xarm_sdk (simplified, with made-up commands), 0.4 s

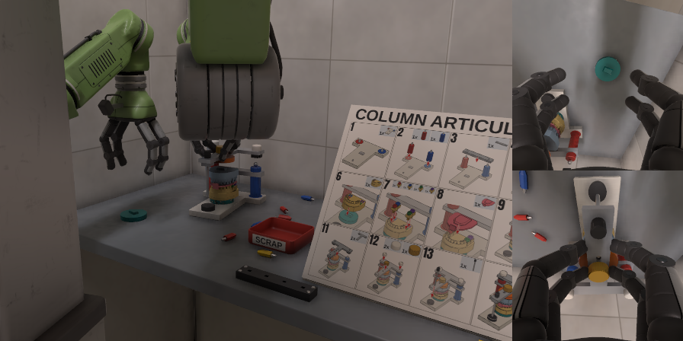R 590 -2 136, 26 -4 -97, 13 99 0, 22, tips 18 -17 146, 18 20 146, -18 20 146, -18 -18 146. L 471 134 125, -1 0 -100, 14 99 0, 74, tips 18 45 147, 18 -45 147, -18 -45 147, -18 45 147. Base. Camera -383 -356 364, 93 26 -25, 27 -96 1
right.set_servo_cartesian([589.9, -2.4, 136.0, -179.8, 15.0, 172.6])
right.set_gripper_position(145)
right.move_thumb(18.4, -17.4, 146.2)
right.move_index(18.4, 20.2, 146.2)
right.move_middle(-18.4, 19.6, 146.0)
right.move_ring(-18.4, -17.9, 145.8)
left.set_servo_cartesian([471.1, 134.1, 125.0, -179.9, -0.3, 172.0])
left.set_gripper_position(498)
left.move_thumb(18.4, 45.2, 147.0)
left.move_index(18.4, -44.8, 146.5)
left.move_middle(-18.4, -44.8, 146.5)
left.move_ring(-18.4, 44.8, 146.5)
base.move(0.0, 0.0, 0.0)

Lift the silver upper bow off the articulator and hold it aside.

right.set_servo_cartesian([585.2, -51.0, 188.6, -179.8, 15.1, 172.6])
right.set_gripper_position(48)
right.move_thumb(18.4, 4.7, 135.5)
right.move_index(18.4, -12.1, 130.4)
right.move_middle(-18.4, -12.5, 130.3)
right.move_ring(-18.4, 11.4, 131.1)
left.set_servo_cartesian([502.6, 102.7, 124.0, -179.9, -0.3, 172.0])
left.set_gripper_position(500)
left.move_thumb(18.4, 45.0, 147.0)
left.move_index(18.4, -45.1, 146.5)
left.move_middle(-18.4, -45.1, 146.5)
left.move_ring(-18.4, 45.1, 146.5)
base.move(0.1, 0.0, 0.0)
